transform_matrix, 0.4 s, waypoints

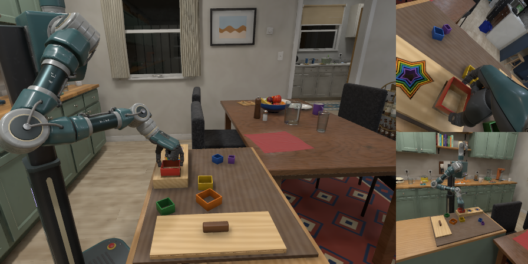R 253 -339 90, -1 0 -100, 74 -67 0, 44, tips 15 7 125, 15 87 126, 6 45 62, -10 43 56, -22 42 51. Base. Camera -205 -971 492, 65 68 -34, 72 -70 -2
matrix: 0.670 0.743 -0.006 0.253 0.743 -0.670 -0.005 -0.339 -0.008 -0.001 -1.000 0.090; gripper: 0.044; thumb: 0.015 0.007 0.125; index: 0.015 0.087 0.126; middle: 0.006 0.045 0.062; ring: -0.010 0.043 0.056; little: -0.022 0.042 0.051
base: 0.000 0.000 0.000

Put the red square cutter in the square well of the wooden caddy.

matrix: 0.663 0.749 0.003 0.253 0.749 -0.663 -0.004 -0.338 -0.001 0.005 -1.000 0.073; gripper: 0.029; thumb: 0.016 0.019 0.125; index: 0.016 0.075 0.125; middle: 0.007 0.045 0.062
